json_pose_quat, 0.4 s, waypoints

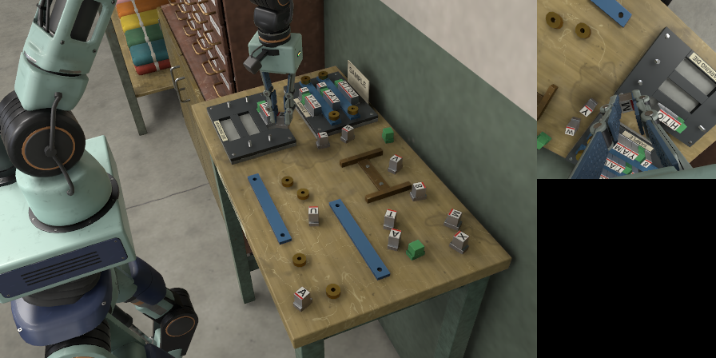R 467 183 953, 0 0 -100, -78 62 1, 20. Base. Camera 182 -706 1622, 19 71 -68, 94 -34 -9
{"arm": {"position": [0.467, 0.183, 0.953], "rotation": [0.001, 0.436, -0.900, -0.003], "gripper": 0.020}, "base": [0.000, 0.000, 0.000]}

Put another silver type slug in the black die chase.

{"arm": {"position": [0.465, 0.224, 0.951], "rotation": [0.001, 0.648, -0.762, -0.005], "gripper": 0.015}}
